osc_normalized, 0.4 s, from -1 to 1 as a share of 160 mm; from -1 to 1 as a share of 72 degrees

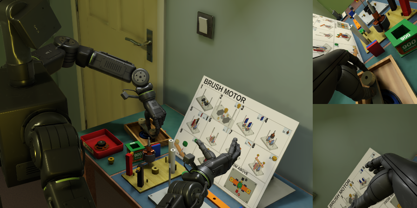R 505 -220 250, 42 89 16, 90 -43 1, 81, tips 13 -10 103, 18 89 104, 3 90 105, -11 90 102, -24 88 86. L 524 213 55, 0 2 -100, -21 98 2, 20, tips 12 -16 104, 15 -62 105, 5 -36 56, -9 -36 49, -18 -34 44. Base. Camera -99 -1059 884, 40 80 -45, 90 -45 0

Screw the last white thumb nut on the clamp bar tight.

[0.000, 0.000, 0.000, 0.000, 0.000, 0.000, -1.00, 0.000, 0.000, 0.000, 0.000, 0.000, 0.000, 0.000, 0.000, 0.000, 0.000, 0.000, 0.000, 0.000, 0.000, 0.000, -0.009, 0.001, 0.002, -0.001, 0.010, 0.444, 0.46, 0.000, 0.000, 0.000, 0.000, 0.000, 0.000, 0.000, 0.002, 0.020, 0.001, -0.001, 0.011, 0.000, 0.000, 0.000, 0.000, 0.000, 0.000]
